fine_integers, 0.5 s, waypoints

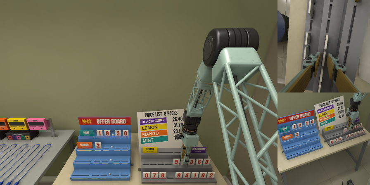R 750 -113 110, 0 0 -100, 100 0 0, 24. Base. Camera 73 210 858, 94 0 -34, 0 -100 0
75037,-11280,10950,-22163,-22223,-46,2403,0,0,0

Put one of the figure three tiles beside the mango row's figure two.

75049,-11270,10928,-22177,-22226,-40,2,-2,0,0
